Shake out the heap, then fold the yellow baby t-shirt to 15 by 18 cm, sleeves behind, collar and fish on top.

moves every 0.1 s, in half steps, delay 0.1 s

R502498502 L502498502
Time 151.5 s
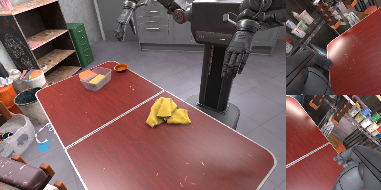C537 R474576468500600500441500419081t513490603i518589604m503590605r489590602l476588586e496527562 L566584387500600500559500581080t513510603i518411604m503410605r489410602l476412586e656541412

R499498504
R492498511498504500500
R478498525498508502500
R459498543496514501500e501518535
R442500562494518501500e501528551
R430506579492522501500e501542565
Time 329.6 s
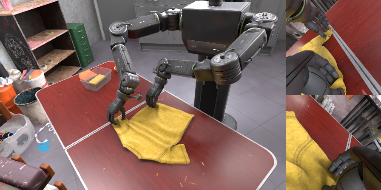C537 R455654404499600499419498442027t512519604i518558605m503558605r489558602l477560592e461578485 L497654431499600500574501567018t512477604i517445605m503446605r490445602l477444592e565589394

Rt500505500i500496500m500496500r500495500l500495500 Lt500497500i500504500r500504500l500505500
Rt500505500i500496500m500496500r500495500l500495500 Lt500496500i500504500m500504500r500504500l500505500
Rt500505500i500496500m500496500r500495500l500495500 Lm500504500r500504500l500505500
Rt501505500i500495500m500496500r500495500l500495500 Lt500496500i500504500m500504500r500504500l500505500
Rt501505500i500495500m500496500r500495500l500495500 Lt501496500i500504500m500504500r500504500l500506500
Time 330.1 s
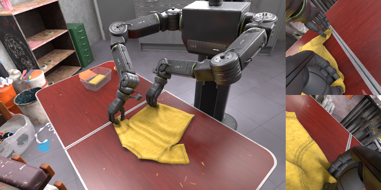C537 R455654404499600499419498442016t512524605i518552605m503552605r489550602l477552592e461578485 L497654431499600500574501567008t512473604i518451605m503453605r490452602l477452592e565589394

Rt501506500i500495500m500496500r500495500l500495500 Lt501496500i500504500m500504500r500504500l500506500
Rt500506500i500495500m500496500r500495500l500495500 Lt501495500i500504500m500504500r500505500l501506500
Rt500506500i500495500m500496501r500494500l500495500 Lt500495500i500505500m500504500r500505500
Rt500506500i500495500m500496501r501494500l501495500 Lt500494500i500505500m500505500r500505500
Rt500507499i500494499m500495500r501494500l501495500 Lt500498500i500506499m500505500r500505500
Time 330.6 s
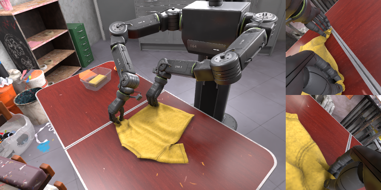C537 R455654404499600499419498442004t512530605i518546606m503547606r489543602l476544592e461578485 L497653431499600500574501567001t512470605i518455606m503457606r489458602l477460592e565589394

Rt500507499i500494498m500494499 Lt501495499i500503499m500501499
Rt500503499i500494498m500493499 Lt502479493i499511496m501506497
Lt504465483i497517492m501510495
Rt502520493i498492497m501495497 Lt506457474i497522488m502513493
Rt504534484i497485493m501493495 Li496522488
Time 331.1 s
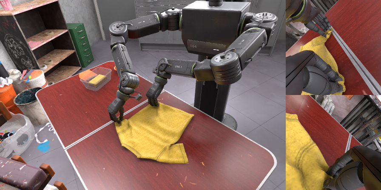C537 R455654404499600499419498442001t513529606i519542605m503542606r490538602l477540592e461577485 L497653431499600500574501567000t513469606i519458605m505458606r489462602l477460592e565588394

Rt506544474i497479489m501490493 Lt506458474
hold
hold
Ri497478488
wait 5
R502494498504498501500 L504498499504498503500i497524487
R505482497508494501500 L505492497506498503500e514512490
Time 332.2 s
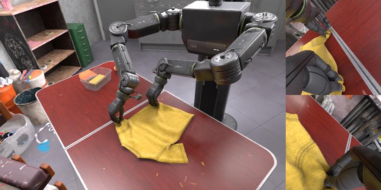C537 R455654404499600499419498442000t513532606i518543606m507543606r490538602l477540592e461578485 L497653431499600500574501567000t512468605i518457606m502458606r489462602l477460592e565588394

R509470495510492501500 L507488497509496507500e516506486
R513462494510490503500 L507484495509496509500e516498484
R518456490509488505500 L508482497510494512500e515482482
R520456489509486507500 L511482496510494512500e515480482
R522456485509486509500 L511482494512494512500
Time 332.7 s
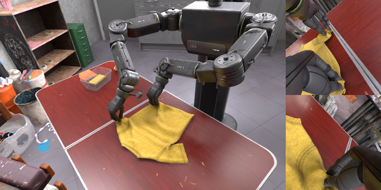C537 R456649403497600504422500438000t513532605i518543606m507544606r490538602l477540592e461574484 L497652430495600504573500569000t513468605i518456606m502458606r489462602l477460592e568588391

R525458481509486509500 L513482492512494512500
R529458480509486509500 L513482492514494512500
R534460477511484510500 L515482492514492514500
R540462476511484510500 L517484492514492514500
R543464472510484512500 L520484491514492514500
